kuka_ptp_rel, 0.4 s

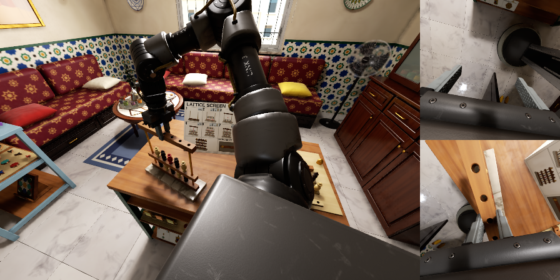R joints -37 137 29 110 -60 27 -31, 479 -410 1067, 0 0 -100, -8 -100 0, 25. L joints 140 8 -122 129 -42 25 130, 376 87 1078, 0 0 -100, -97 -22 0, 110. Torso joints 736. Base. Head -62 40. Camera 91 -75 1441, 36 -68 -64, -88 -47 0

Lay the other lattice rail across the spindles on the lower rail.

R: PTP_REL {A1 -5.68, A2 -1.00, A3 -0.65, A4 1.01, A5 3.81, A6 -5.82, A7 1.35}
R: GRIP(0.2)
L: PTP_REL {A1 -0.01, A2 -0.06, A3 0.01, A4 -0.08, A5 0.00, A6 0.04, A7 0.00}
